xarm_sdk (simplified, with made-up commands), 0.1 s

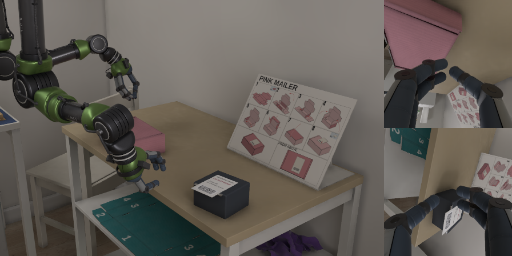R 281 -468 915, 76 28 -59, 49 35 80, 26, tips 0 -22 145, 12 21 147, -12 21 147. L 508 100 966, 11 -50 -86, 97 26 -2, 3, tips 0 11 145, 12 -9 146, -12 -9 147. Base. Camera -299 -1475 1481, 53 77 -35, 82 -57 0
right.set_servo_cartesian([281.5, -467.6, 915.5, 126.4, 7.5, 115.5])
right.set_gripper_position(172)
right.move_thumb(0.0, -21.6, 145.5)
right.move_index(11.5, 21.0, 146.8)
right.move_middle(-11.5, 21.0, 146.6)
left.set_servo_cartesian([508.1, 100.0, 965.6, -178.5, 30.6, 105.6])
left.set_gripper_position(18)
left.move_thumb(0.0, 10.6, 145.5)
left.move_index(11.5, -9.0, 146.3)
left.move_middle(-11.5, -9.2, 146.6)
base.move(0.0, 0.0, 0.0)

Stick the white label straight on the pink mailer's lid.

right.set_servo_cartesian([298.2, -534.6, 892.0, 117.6, 5.5, 105.1])
right.set_gripper_position(175)
right.move_thumb(0.0, -21.9, 145.5)
right.move_index(11.5, 21.1, 146.9)
right.move_middle(-11.5, 21.3, 147.0)
left.set_servo_cartesian([508.4, 99.6, 965.6, -178.5, 30.6, 105.7])
left.set_gripper_position(22)
left.move_thumb(0.0, 10.9, 145.5)
left.move_index(11.5, -9.3, 146.4)
left.move_middle(-11.5, -10.0, 146.5)
base.move(0.2, 0.0, 0.0)
